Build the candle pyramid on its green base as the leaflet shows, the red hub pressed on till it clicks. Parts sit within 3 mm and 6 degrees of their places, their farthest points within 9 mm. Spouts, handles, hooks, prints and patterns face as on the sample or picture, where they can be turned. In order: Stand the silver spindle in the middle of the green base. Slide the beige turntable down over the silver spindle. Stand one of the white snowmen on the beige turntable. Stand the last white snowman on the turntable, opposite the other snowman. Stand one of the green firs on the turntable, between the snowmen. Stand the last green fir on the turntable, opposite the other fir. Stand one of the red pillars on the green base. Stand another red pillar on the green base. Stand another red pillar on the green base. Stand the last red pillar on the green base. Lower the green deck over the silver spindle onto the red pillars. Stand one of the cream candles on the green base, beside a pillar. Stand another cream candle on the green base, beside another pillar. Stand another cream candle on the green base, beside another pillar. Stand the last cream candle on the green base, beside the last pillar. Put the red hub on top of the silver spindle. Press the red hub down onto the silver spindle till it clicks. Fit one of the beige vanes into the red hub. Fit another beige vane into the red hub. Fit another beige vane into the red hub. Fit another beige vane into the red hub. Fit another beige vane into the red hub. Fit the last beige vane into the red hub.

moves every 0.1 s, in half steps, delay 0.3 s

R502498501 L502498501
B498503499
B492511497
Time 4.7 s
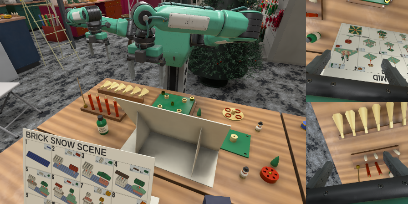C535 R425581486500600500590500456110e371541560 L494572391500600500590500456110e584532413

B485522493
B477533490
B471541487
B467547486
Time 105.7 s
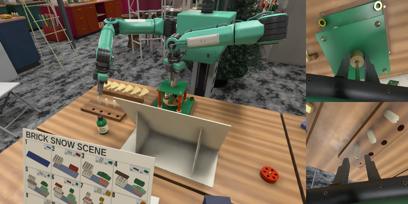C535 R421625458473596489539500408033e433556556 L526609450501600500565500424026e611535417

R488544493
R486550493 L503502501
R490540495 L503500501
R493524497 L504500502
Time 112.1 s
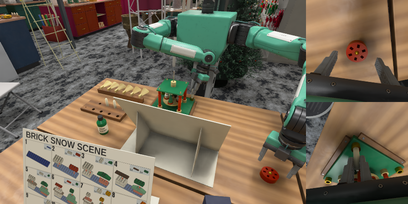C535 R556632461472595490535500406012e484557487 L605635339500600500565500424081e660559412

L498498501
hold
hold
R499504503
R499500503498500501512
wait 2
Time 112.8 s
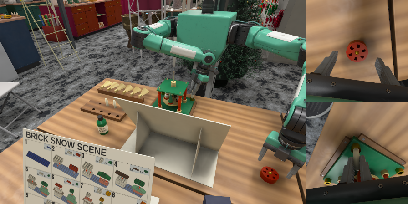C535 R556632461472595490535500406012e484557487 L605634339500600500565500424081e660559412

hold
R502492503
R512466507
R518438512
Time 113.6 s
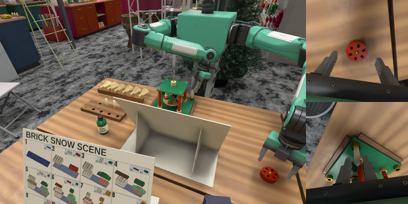C535 R558626462472595489535500406024e486554487 L605635339500600500565500424081e660559412

R395456570502490499500
R381468551502486499509
R370476527501482502500e385490620
R366482506501480502500e398496629
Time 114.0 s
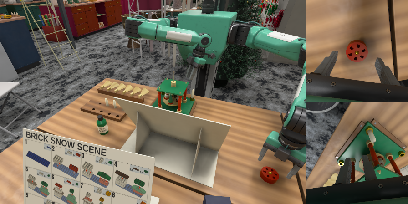C535 R549611474472595488538499407024e474545495 L605635339500600500565500424081e660559412

R365488490501478502500
R364492478500478500500
R366494470500478500500
R368496466500476500500
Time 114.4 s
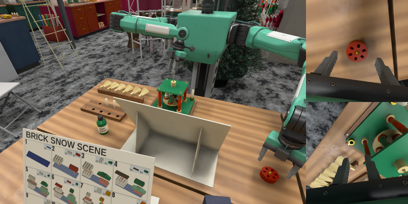C535 R523606480474595485549500413033e450542520 L605634339500600500565500424081e660559412

R371500462501476502500
R371502460499476503500e479514571
R372506457498476501500
R372510457498476501500
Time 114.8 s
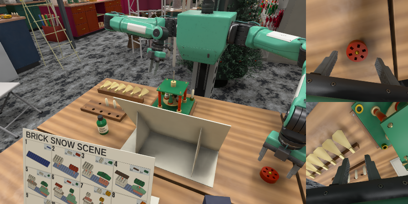C535 R494604474478596481563500422033e437547545 L605634339500600500565500424081e660559412

R373522459498476501500
R377530458498478501500
R384544461500480500500
R393556464501482502500
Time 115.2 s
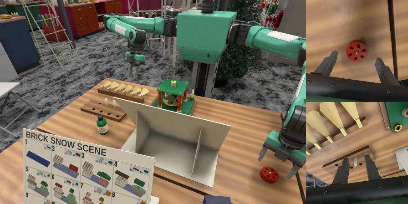C535 R463607464482596477577500436033e432552561 L605634339500600500565500424081e660559412

R417562471499486503500
R443558478498490501500
R468542487
R485526495e502506484
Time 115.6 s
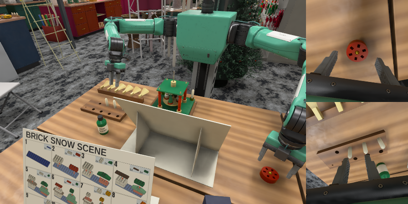C535 R441615457485596476584500446033e432557562 L605634339500600500565500424081e660559412

R496510498
hold
hold
hold
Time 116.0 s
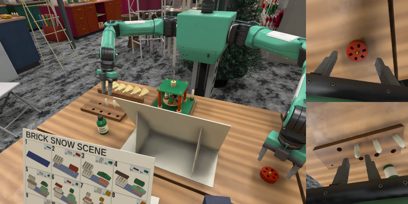C535 R432625454486596474587500450033e432560560 L605634339500600500565500424081e660558412

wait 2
R503498501
hold
R503498501
hold
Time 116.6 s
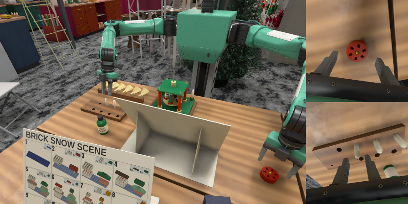C535 R432625454486596474587500450033e432560560 L605634339500600500565500424081e660558412

hold
hold
R496520498
R492542491
R492552488
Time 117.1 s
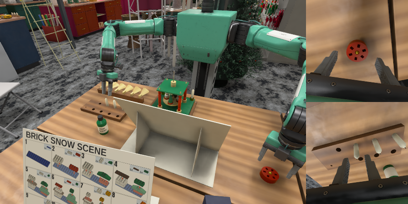C535 R433625453486596474587500450033e432560560 L605634339500600500565500424081e660558412

R493542490
R497524495501500502500
R500510500500500500467
hold
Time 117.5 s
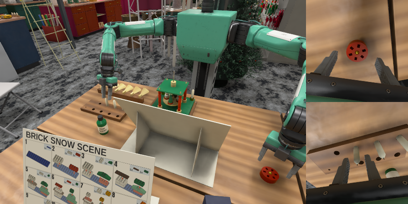C535 R431633451486596474587500450033e432563557 L605634339500600500565500424081e660558412

hold
R500498500
R500494500
R501468502
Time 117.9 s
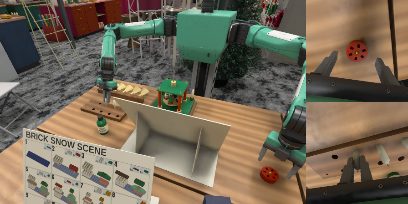C535 R431636451486596475587500450013e433565556 L605634339500600500565500424081e660558412

R505442504500498500500
R526430511500496500500
R551434519500492500500
R585446531500488500500
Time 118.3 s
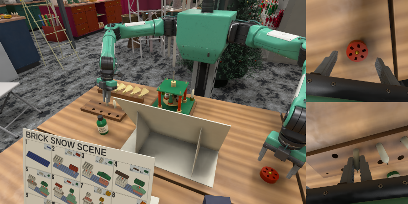C535 R431634451486596475587500450012e433564556 L605635339500600500565500424081e660558412

R609458539500484500500e498478518
R622472545500478500500e499484513
R624482548500472500500e500492507
R627492549502466499500e499494503
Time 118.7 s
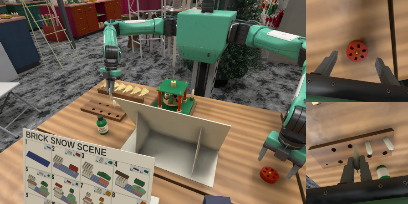C535 R441621454487596474589500455012e432559560 L605634339500600500565500424081e660558412

R627498549502462499500
R627504549502458499500
R628508550500456500500
R627514549501456497500
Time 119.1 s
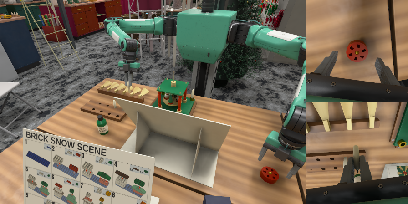C535 R470617465492595471597501476012e432556563 L605635339500600500565500424081e660558412

R625520545501460497500
R609526536502468499500e509508444
R590530525500478500500
R562526515500486500500
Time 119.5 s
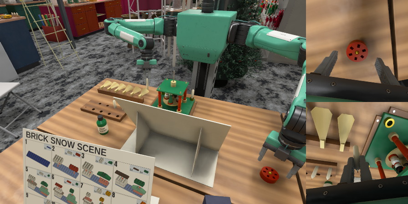C535 R497619475502596471600500507012e433558557 L605634339500600500565500424081e660558412

R539522508
R518512505
R505504504499500498500
R499498503
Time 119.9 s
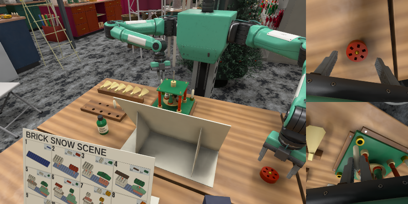C535 R514625479506596471598501522012e435560546 L605635339500600500565500424081e660558412

hold
hold
hold
R498498501
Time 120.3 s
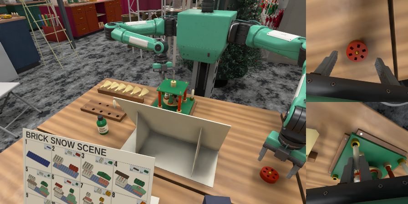C535 R515626479506596471598500522012e435561546 L605634339500600500565500424081e660558412

hold
hold
R499500503
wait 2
R499502503 Le498514501
R498508504
R498512504502500499500
R499512503
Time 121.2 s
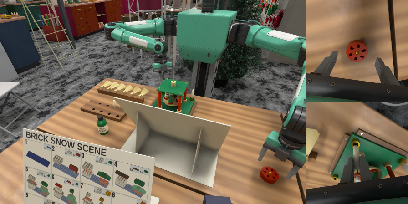C535 R515626479506596471598500522012e435561546 L605634339500600500565500424081e660559412

R499514503
R501514502
R499510503
hold
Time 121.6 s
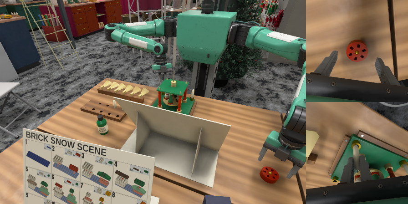C535 R515629480507596472598499522012e435563547 L605634339500600500565500424081e660559412

hold
R499510503
R498516501
R498520501
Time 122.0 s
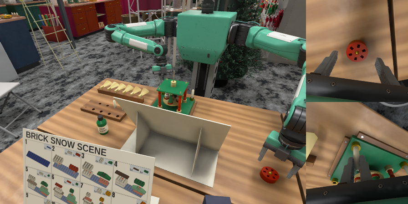C535 R515630480507596472598499522012e435564547 L605634339500600500565500424081e660559412

R500520500
hold
hold
hold
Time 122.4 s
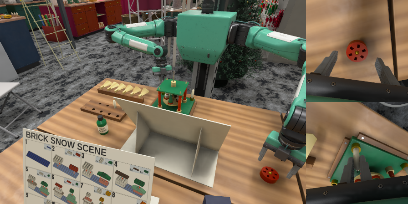C535 R515632479507596472598499522012e435565547 L605634339500600500565500424081e660559412

R498506501
R499502503500500500512
R499500503
hold
hold
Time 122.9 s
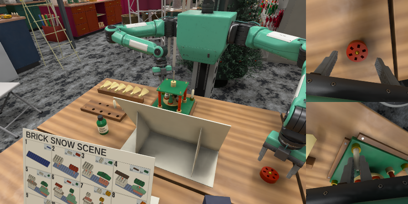C535 R515632479507596472598499522012e435565547 L605635339500600500565500424081e660560412

R501492504
R497466514
R490440521498502501500
R472430511498512501500
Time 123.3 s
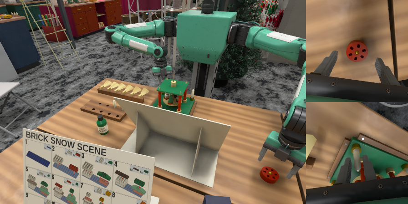C535 R515632480507596472598500522024e435565547 L605634339500600500565500424081e660559412

R449434491500524500500
R418444465500540500500
R393456450500556500509e497472528
R381476439500570500500
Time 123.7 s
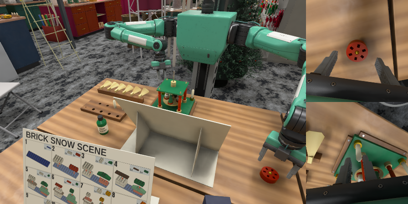C535 R512622482505595471598500519024e434560552 L605634339500600500565500424081e660559412

R378494434500578500500
R380512433500582500500
R382522432499584503500
R383530433499584503500
